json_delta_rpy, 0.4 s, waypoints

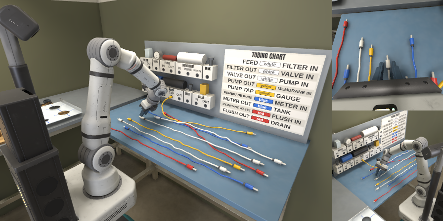R 462 157 43, -2 60 -80, 100 4 0, 22. Camera -255 -664 531, 68 61 -40, 66 -75 -2

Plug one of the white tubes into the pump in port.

{"arm": {"position": {"x": 0.0, "y": 4.2, "z": -26.6}, "rotation": {"roll": -0.1, "pitch": 0.1, "yaw": 1.5}}}
